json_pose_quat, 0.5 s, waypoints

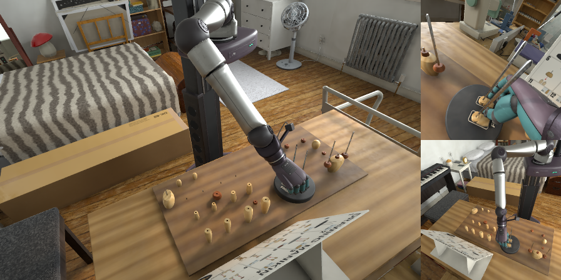R 583 -242 46, 6 25 -97, 98 -18 1, 12, tips 15 28 124, 15 66 125, 6 44 71, -10 42 63, -21 39 58. Base. Camera 764 -793 721, -55 53 -64, 74 67 -8
{"arm": {"position": [0.583, -0.242, 0.046], "rotation": [0.078, -0.760, -0.637, -0.103], "gripper": 0.012, "thumb": [0.015, 0.028, 0.124], "index": [0.015, 0.066, 0.125], "middle": [0.006, 0.044, 0.071], "ring": [-0.010, 0.042, 0.063], "little": [-0.021, 0.039, 0.058]}, "base": [0.000, 0.000, 0.000]}

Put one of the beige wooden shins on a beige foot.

{"arm": {"position": [0.522, -0.382, 0.110], "rotation": [0.066, -0.892, -0.424, -0.142], "middle": [0.006, 0.043, 0.073], "ring": [-0.010, 0.040, 0.066], "little": [-0.021, 0.039, 0.060]}}
